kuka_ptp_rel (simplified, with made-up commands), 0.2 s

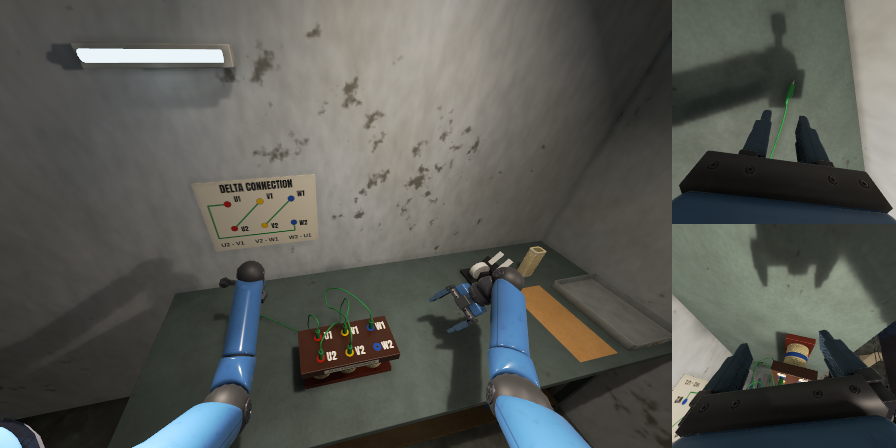R joints 20 42 58 36 -108 -134, 640 -286 150, 3 58 -81, -83 -44 -34, 94. L joints 11 27 83 -12 -95 -111, 629 365 118, 21 24 -95, 97 -16 18, 36. Torso joints 695. Base. Camera 119 10 839, 82 9 -56, 11 -99 0

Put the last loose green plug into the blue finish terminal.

L: PTP_REL {A1 -1.14, A2 4.35, A3 -13.32, A4 -7.35, A5 7.73, A6 -2.44}
